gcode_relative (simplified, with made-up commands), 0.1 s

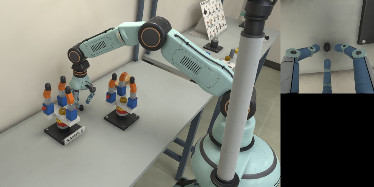R 597 155 847, 0 0 -100, 61 79 0, 41, tips 0 -29 146, 25 14 147, -25 14 146. Base. Camera -138 848 1609, 43 -70 -57, -81 -58 11

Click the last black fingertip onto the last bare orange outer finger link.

G91 G1 X-0.1 Y0.0 Z-0.4 A0.0 B0.0 C0.0 S40.0
M100 (thumb) 0.0 1.9 0.5
M100 (index) -2.5 -1.5 0.0
M100 (middle) 2.5 -1.4 0.5
